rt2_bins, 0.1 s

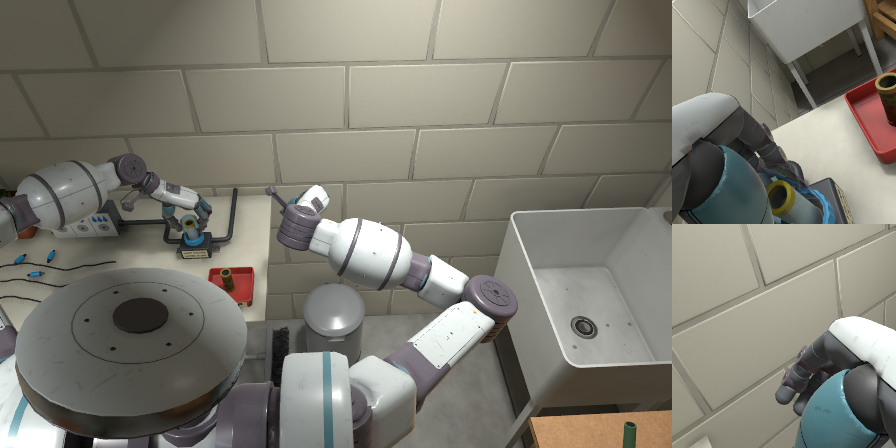R 714 -131 248, 54 44 -72, 64 -77 1, 48, tips 21 23 153, 30 92 154, 6 92 154. L 765 190 119, 1 0 -100, -16 99 -1, 41, tips 21 -27 153, 30 -90 155, 6 -87 153. Base. Camera -195 -202 1205, 66 -3 -75, -4 -100 0

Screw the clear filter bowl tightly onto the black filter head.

0 128 128 128 128 128 128 152 128 128 128 128 128 128 128 128 128 128 128 128 129 128 91 198 128 128 128 128 128 128 128 128 128 128 128 128
